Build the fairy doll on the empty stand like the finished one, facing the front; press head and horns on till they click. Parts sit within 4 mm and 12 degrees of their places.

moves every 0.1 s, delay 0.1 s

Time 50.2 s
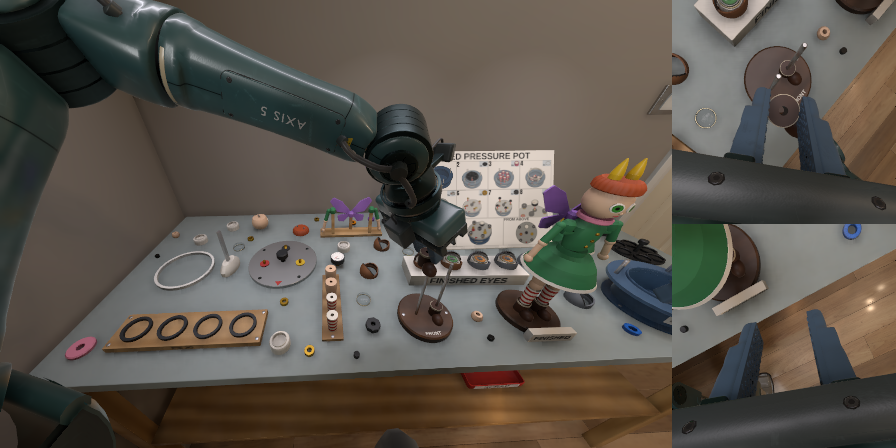C533 R622565304507595530597500477036e630530215 L534560324543587527552500415022e440489304

hold
L508502507
L515506513499499501500
L516511513
L512512510
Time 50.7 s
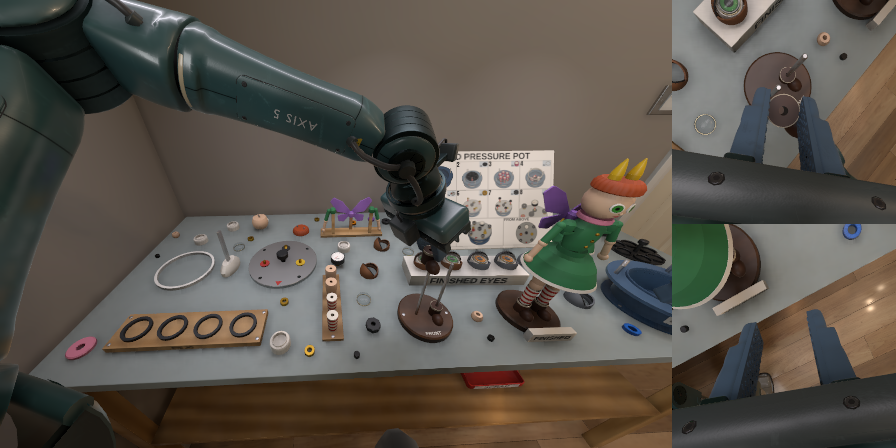C533 R622565304507595530597500477036e630530215 L537561326542587526553500415022e443491305

L506508506
hold
hold
hold
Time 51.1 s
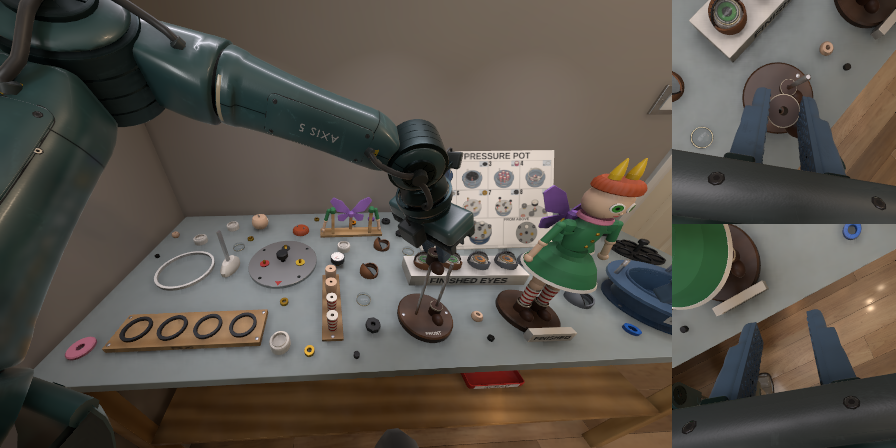C533 R622565304507595530597500477036e630530215 L541564329542587526553500415022e447493307

L499500500
L499501499
L499503499500499500500
L499504500
L499505500
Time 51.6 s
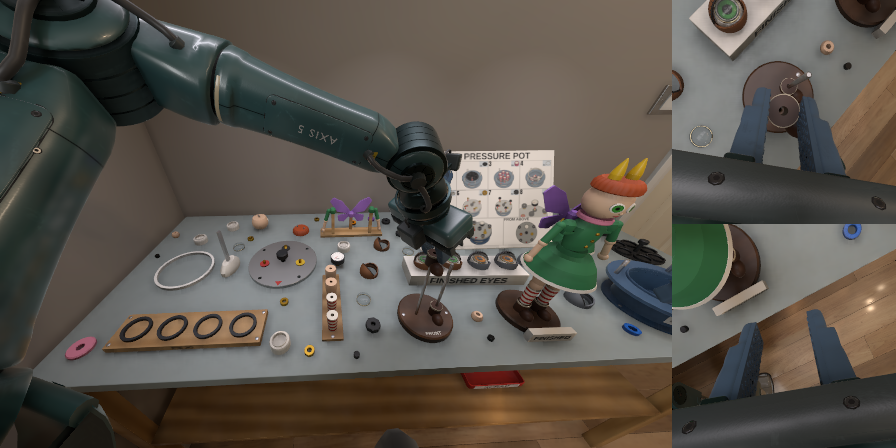C533 R622565304507595530597500477036e630530215 L540565329541587526554500416022e447493307

L500505500
L500505500
L500505500
hold
